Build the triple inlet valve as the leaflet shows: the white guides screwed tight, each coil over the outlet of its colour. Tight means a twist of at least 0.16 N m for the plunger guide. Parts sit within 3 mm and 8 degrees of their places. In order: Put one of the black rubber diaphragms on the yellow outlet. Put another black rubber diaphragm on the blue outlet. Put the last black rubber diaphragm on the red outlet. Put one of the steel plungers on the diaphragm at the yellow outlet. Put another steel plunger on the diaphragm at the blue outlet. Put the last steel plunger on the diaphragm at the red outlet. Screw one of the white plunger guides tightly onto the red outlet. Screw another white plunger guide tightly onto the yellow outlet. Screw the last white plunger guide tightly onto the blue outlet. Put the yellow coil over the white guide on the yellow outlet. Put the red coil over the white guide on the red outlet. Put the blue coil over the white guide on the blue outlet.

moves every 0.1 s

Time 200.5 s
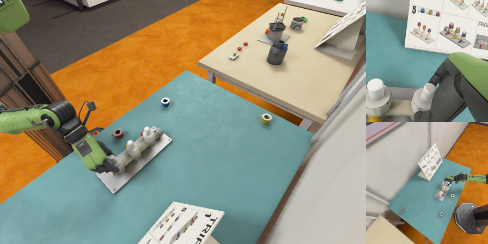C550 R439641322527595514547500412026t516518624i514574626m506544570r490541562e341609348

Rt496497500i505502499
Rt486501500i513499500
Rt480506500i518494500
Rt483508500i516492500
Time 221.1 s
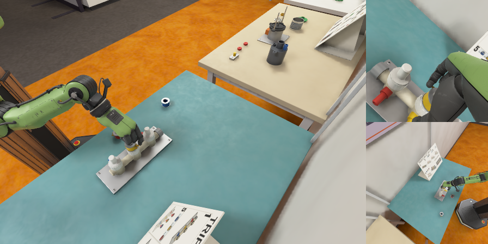C550 R451634342500600500587500451038t515510624i515583625m507543574r490540566e359606342

R500501493500503500500
R499501495
R500501498500501500500
hold
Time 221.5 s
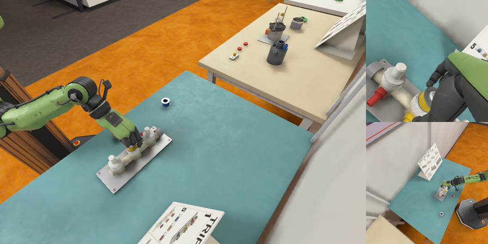C550 R451635340500600500586500449038t515510624i515583625m507543574r490540566e359606341

R500501500
hold
Rt500502500i500498500
R501499501t500504500i500497500
R502496502t500501500i500499500
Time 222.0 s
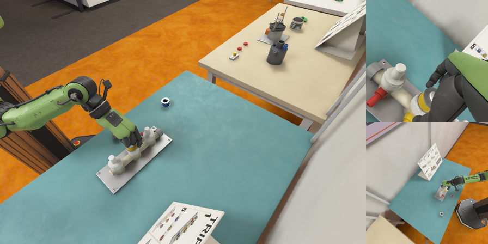C550 R451634340500600500586500449034t515513624i515581625m507543574r490540566e359605341

R499490505500499500500t500503500i500497500
R493484509t499500500i500499500
R482486517500496500500t500503500i500496500
R471493527500491500500t500501500i499500500
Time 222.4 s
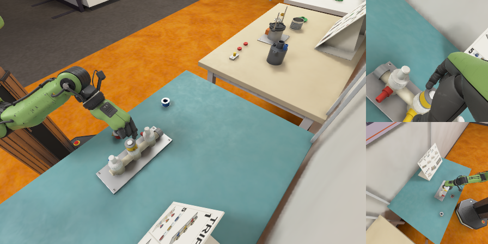C550 R446628346500600500588500453031t515514624i515578625m507543574r490540566e358606341

R464502534500486500500i500501500
R462509536500484500500i500501500
R469519530500486501500
R479528521500488501500
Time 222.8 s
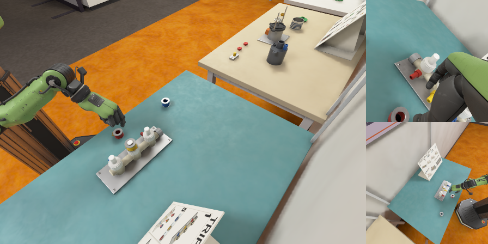C550 R432633359500600500596500473032t515515624i515579625m507543574r490540566e344612347

R489528513500492500500
R496520506
R499512502501499500500
hold
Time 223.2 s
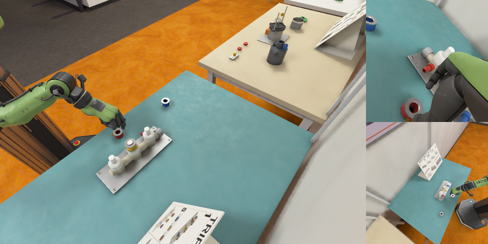C550 R431640361500600500598500479032t515515624i515579625m507543574r490540566e338613349

hold
R500507501t500501500i500499500
R499514501500499500500
R499519500500498500500
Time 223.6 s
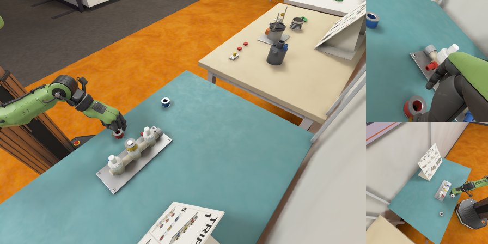C550 R430644362500600500598500480031t515515624i515578625m507543574r490540566e337613350

R499520500500498500500
R500517500
R500512500500499500500
hold
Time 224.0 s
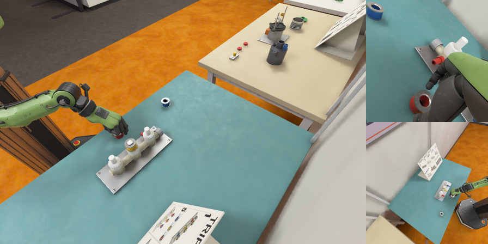C550 R430650362500600500598500482030t515515624i515578625m507543574r490540566e335614351

hold
R500501500
hold
Rt500504500i500496500
Rt500505500i500495500
Ri500495500
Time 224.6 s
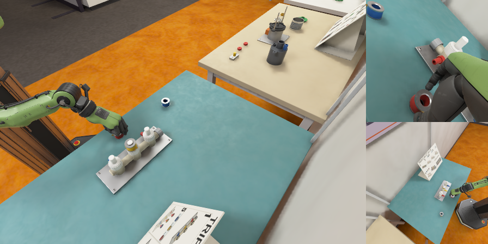C550 R430650362500600500598500482026t515518624i515575625m507543574r490540566e335614351

Rt500504500i500495500
Rt500503500i500495500
Rt500504500i500495500
Rt499500500i500499500
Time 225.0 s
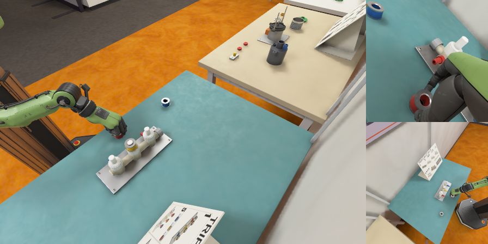C550 R430650362500600500598500482020t515521624i515571626m507543574r490540566e335614351

Rt500505499i501494499r500500499
Rt501511498i502489497m500500497r500500497
Rt501514497i502486496
R500500501m500500497r500500497
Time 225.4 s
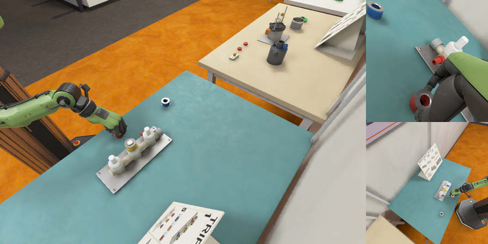C550 R430650361500600500598500482018t515522624i516568625m507543571r490540563e335614351

R500495501t501515497i501487497m500500497r500500497
R501487500500501500500m500500497r500500497
R507476498500503500500m500500497r500500497
R515467496500505500500m500500497r500501497
